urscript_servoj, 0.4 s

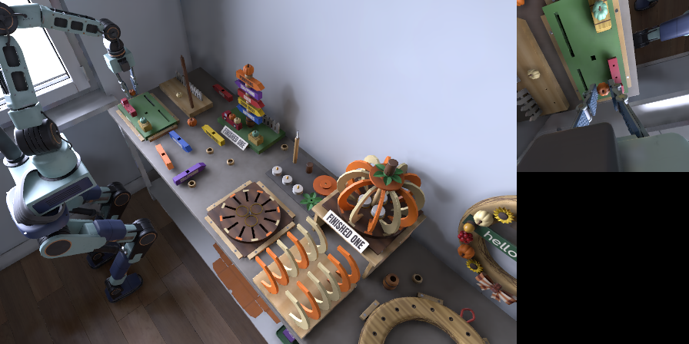R joints -70 25 -54 110 24 57 96, 424 195 121, 1 1 -100, -100 1 -1, 27. Torso joints 219. Base. Camera 90 -1091 1053, 39 49 -78, 77 -64 -1
servoj([-1.2255, 0.4279, -0.9427, 1.9186, 0.4216, 0.9912, 1.6693])
rq_move(206)
set_torso([0.219])
set_base([0.000, 0.000, 0.0000])

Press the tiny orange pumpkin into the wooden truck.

servoj([-1.3019, 0.3823, -0.9441, 2.0318, 0.3955, 0.9247, 1.7139])
rq_move(228)
